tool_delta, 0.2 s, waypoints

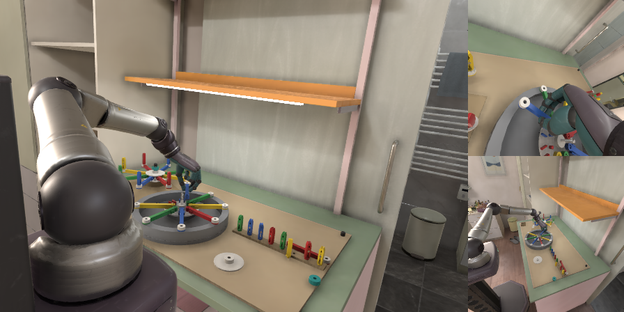R -132 392 993, -1 100 0, 98 1 18, 6, tips 15 36 124, 23 57 125, 6 57 125, -10 43 56, -22 42 51. Base. Camera 483, 2 26 97, 100 -8 0

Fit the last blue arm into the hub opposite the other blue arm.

R510485507500500503494t501515495i498493497m499491496r500500500l501499500 B500500500
